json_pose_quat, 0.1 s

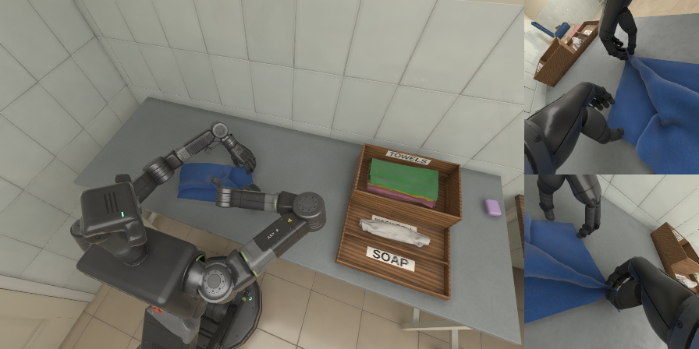R 404 -146 36, 1 -1 -100, 89 -46 2, 3, tips 14 40 123, 21 58 125, 4 57 125, -13 54 122, -28 55 109. L 544 -46 37, 0 -1 -100, 28 96 -1, 52, tips 15 -13 125, 21 -80 126, 4 -80 125, -12 -81 122, -27 -83 109. Base. Camera -16 -426 1010, 48 24 -84, 34 -94 -7
{"right": {"position": [0.404, -0.146, 0.036], "rotation": [0.007, 0.855, 0.518, 0.004], "gripper": 0.003, "thumb": [0.014, 0.040, 0.123], "index": [0.021, 0.058, 0.125], "middle": [0.004, 0.057, 0.125], "ring": [-0.013, 0.054, 0.122], "little": [-0.028, 0.055, 0.109]}, "left": {"position": [0.544, -0.046, 0.037], "rotation": [0.001, -0.141, -0.990, 0.007], "gripper": 0.052, "thumb": [0.015, -0.013, 0.125], "index": [0.021, -0.080, 0.126], "middle": [0.004, -0.080, 0.125], "ring": [-0.012, -0.081, 0.122], "little": [-0.027, -0.083, 0.109]}, "base": [0.000, 0.000, 0.000]}

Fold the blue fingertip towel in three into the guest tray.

{"right": {"rotation": [0.008, 0.856, 0.518, 0.004], "gripper": 0.000, "thumb": [0.017, 0.053, 0.118], "index": [0.021, 0.049, 0.122], "middle": [0.004, 0.054, 0.124], "ring": [-0.012, 0.053, 0.122], "little": [-0.028, 0.054, 0.109]}, "left": {"position": [0.544, -0.047, 0.029], "thumb": [0.015, -0.014, 0.125]}}
